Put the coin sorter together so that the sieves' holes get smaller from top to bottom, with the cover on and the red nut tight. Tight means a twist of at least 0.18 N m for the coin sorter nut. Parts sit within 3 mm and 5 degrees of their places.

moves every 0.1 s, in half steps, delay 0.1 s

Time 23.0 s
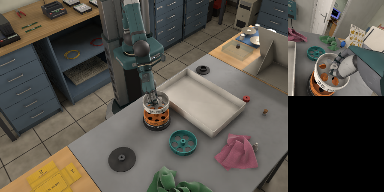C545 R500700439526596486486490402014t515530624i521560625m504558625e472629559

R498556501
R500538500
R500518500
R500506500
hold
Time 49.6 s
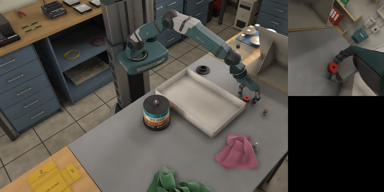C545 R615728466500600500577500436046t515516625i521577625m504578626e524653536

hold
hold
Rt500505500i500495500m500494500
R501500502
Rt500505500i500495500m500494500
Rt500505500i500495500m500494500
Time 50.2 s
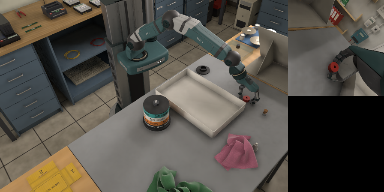C545 R615729466500600500577500436039t515519625i521574625m504574626e524653536

Rt500505500i500495500m500494500
Rt500505500i500495500m500494500
Rt500506500i500495500m500494500
Rt500502499i500499499m500498499
Rt500508498i500496499m500498498
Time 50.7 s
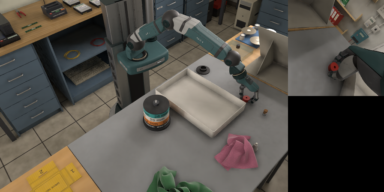C545 R615729466500600500577500436029t515523625i521568626m504567626e524653536

R500500500t501513497i500494498m500496498
R500486500t501515496i500492498m500495498
R498468499
R493438498i499492498m500494498
R486414496
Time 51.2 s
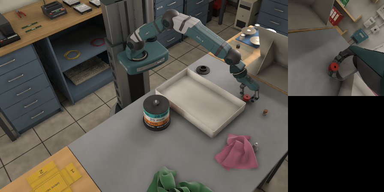C545 R615726466500600500577500436027t515525624i521567625m504567625e524652536

R475402493500504500500
R461400489500506500500
R447408483500508500500
R433418478501510502500
R417436473501512502500
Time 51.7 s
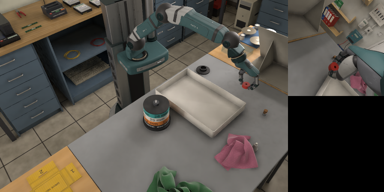C545 R606701464501600500574499433027t515525624i521567625m504567625e516644540

R405456470500514500500
R398476468500516500500
R396490467501518502500
R393498465501518502500
R391500464501518502500
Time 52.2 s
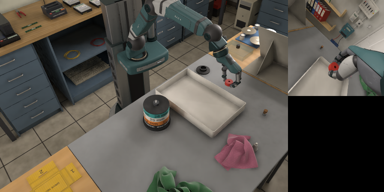C545 R581690456500600500564500423027t515525624i521567625m504567625e503635544

R391500464501518502500
R391502464501520502500
R391502464500520500500
R391500464500520500500
R391500464501520502500
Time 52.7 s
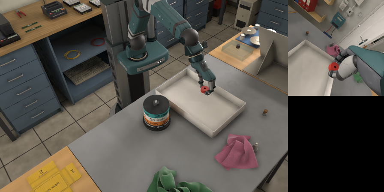C545 R552690447500600500549500413027t515525624i521567625m504567625e491630547

R391500464501520502500
R390502466500520500500
R394500467500520500500
R410500471500516500500t500513497i500491498
R432500477500512500500
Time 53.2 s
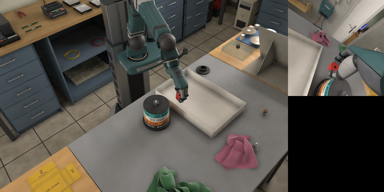C545 R524691438500600500531500405027t515525624i521567625m504567625e484629548

R456500486500508500500
R475500493
hold
R496500499500500500500
hold
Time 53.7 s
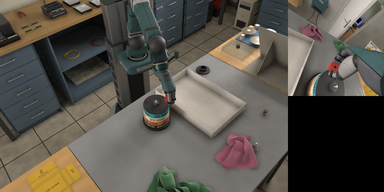C545 R514691434500600500524500403027t515525624i521567625m504567625e482629547

hold
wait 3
R489500503500502500500
R474502510498506499500
R453504518498510499500
R442504524498512499500
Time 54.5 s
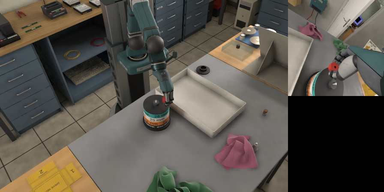C545 R511691435500600499522499402027t515525624i521567625m504567625e481628549

R451506519498510499500
R468510512500506500500
R482512503
R492512500
R498510501
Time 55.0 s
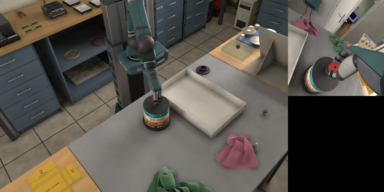C545 R501693439501600498515498401027t515525624i521567625m504567625e478626554

R500508500
hold
hold
hold
R500504500
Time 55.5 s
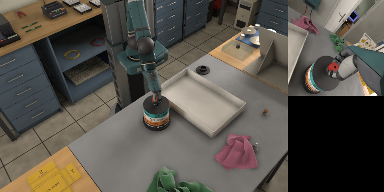C545 R500695439501600498515498401027t515525624i521567625m504567625e478626554

R500508500
hold
R498502499499502498500
R498502499503512491500
R497502497506524484500
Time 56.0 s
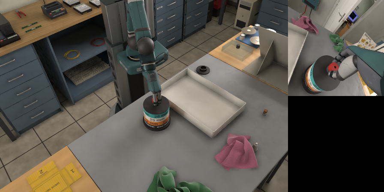C545 R500696440502600498513498401027t515525624i521566625m504567625e478626554

R493504498503534476500
R494504500500540471500
R494502500498534473500
R494502502498526480500
R496502501498514488500
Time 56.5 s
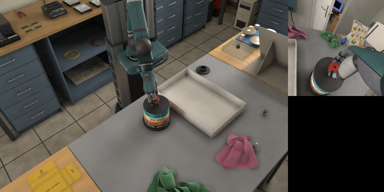C545 R500696439524597496483500401027t514524624i521566625m504566625e477626555

Rt503514497
hold
R500502500500500500500
Rt501511498i499494498m501496499
Rt500504500i500498500m500499500
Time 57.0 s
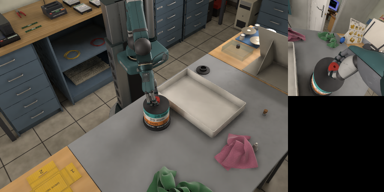C545 R500696439527596494479500402028t515524624i521566625m504566625e477625556

Rt500499500i500501500m500501500
Rt500497500i500503500m500503500
Rt500495500i500505500m500505500
Rt500491500i500511500m500511500
Rt500494500i500509500m500508500
Rt500497500i500505500
hold
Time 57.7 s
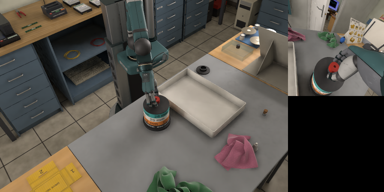C545 R500696439527596494479500402046t515516625i521576626m504576625e477625556

hold
R500498500501498502500
R500496500503480516500
R502494499503462530500
R506494498502454535500
R507496502500454534500
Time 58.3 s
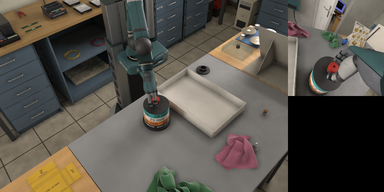C545 R499695439516599499494500400047t515516625i521577626m504577625e477626555

R505500511498470521500
R499500519
R486500517500502500500
R474500510500506500500
R470500511502506499500
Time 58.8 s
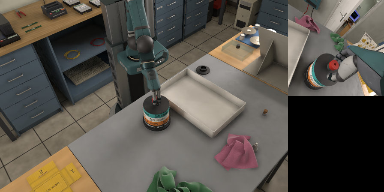C545 R499695442500600499516500401048t515516625i522580626m504577625e477625556

R472500517502506499500i499494499
R480500525i499492499
R491500532i499490499
R504500534500498500500i500489499
R519500534500496500500i501490499
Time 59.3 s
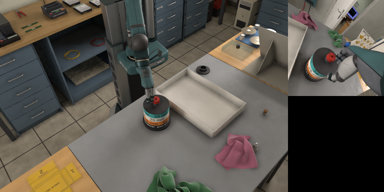C545 R492695447500600500512500401049t515516625i520582625m504577625e476624561

R529502527500494500500i501495500
R532500517500492500500i501501501
R533500507502492499500i501504501
R539502497502492499500i501504501
R540504486m501504501
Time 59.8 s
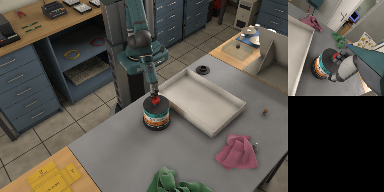C545 R498695453500600499517499401043t515516625i521574625m503573624e476623566

R535506477502494499500i500502500m501509503
R524508470m501512504
R515508466m501515504
R500510466502502499500m500519505
R486510467502504499500m499521505
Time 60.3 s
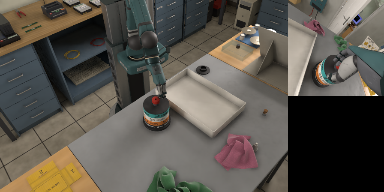C545 R505694448499600499521500402041t515516625i521577625m506567622e478624560

R471506473502508499500m499513502
R466500483499508498500m498502500
R467500493500508500500m499493499
R465500502500508500500m499490498
R466500510500506500500
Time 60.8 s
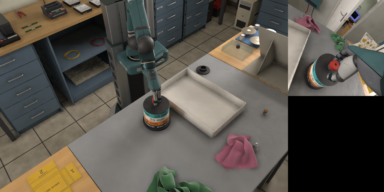C545 R499695442500600500516500401052t515516625i522580626m504585627e477625556

R470500519500504500500i499495500
R480500525i499492500
R491500532i500491499
R504500534i501489499
R518500532500496500500i501490499
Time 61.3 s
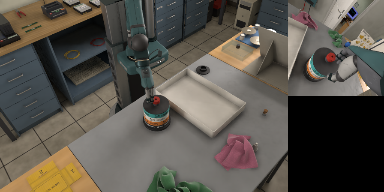C545 R493695447500600500512500401049t515516625i519582626m504578625e476624561

R528500525500492500500i502495500
R535500519500492500500i502500500
R534502509502492499500i501503501
R537502497502492499500i500504500
R540504486500492500500i500504501
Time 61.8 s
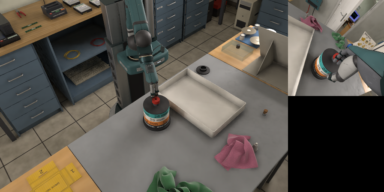C545 R498695453500600499516499401043t515516625i522573625m503574624e476623566

R535506477502494499500i500503500m502508502
R524508470502496499500m501512503
R515508466m501515504
R502510466502502499500m500518505
R488510468502504499500m499521505
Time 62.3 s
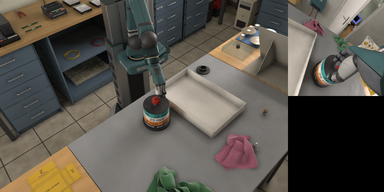C545 R505694448500600499521499402041t515516625i521577625m506566622e478624560

R473508473502506499500m498516503
R468500483500508500500
R481500493m499494499
Rm499490498
hold
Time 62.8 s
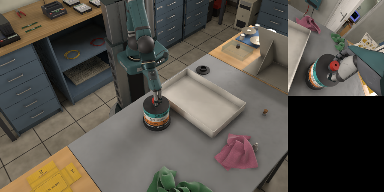C545 R500696442500600500516500401052t515516625i522578625m504587627e478625556

Ri499499500m500495499
R496500499
R484500501500504500500i499498500
R470500505500506500500
R468500512500506500500
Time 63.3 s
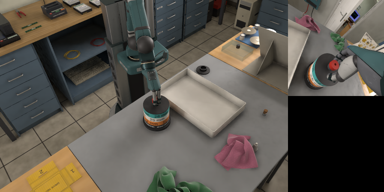C545 R499696442500600500515500401048t515516625i521580626m504578625e477625556

R472500519500506500500i499494500
R481500527i500492499
R491500532i500491499
R505500532502498501500i501490499
R518500532501494502500
